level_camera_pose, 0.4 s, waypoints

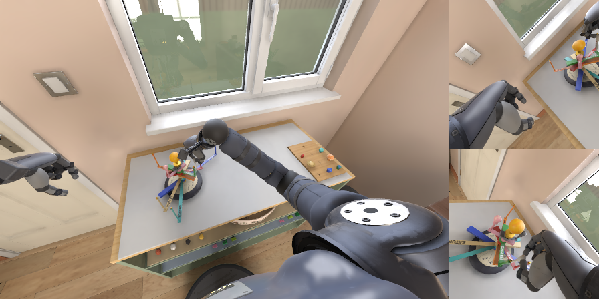R -115 454 383, -2 100 2, -74 -2 68, 2, tips 18 34 106, 18 57 108, 6 45 62, -10 43 56, -22 41 51. L -423 354 216, 0 100 2, 11 2 -99, 20, tips 15 -22 125, 15 -72 126, 6 -43 74, -10 -40 66, -21 -39 60. Base. Head -26 46. Camera 624, 0 72 70, 100 0 0
R471613346498600502426498568002t500500500i500500500m500500500r500500500l500500500 L394588304500600502511502401020t500500500i500500500m500500500r500500500l500500500 B500500500 E500500

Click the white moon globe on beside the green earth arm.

R470613346498600502426498568000t500503498i501496498r500499500l501499501 Lt500501500 E499500
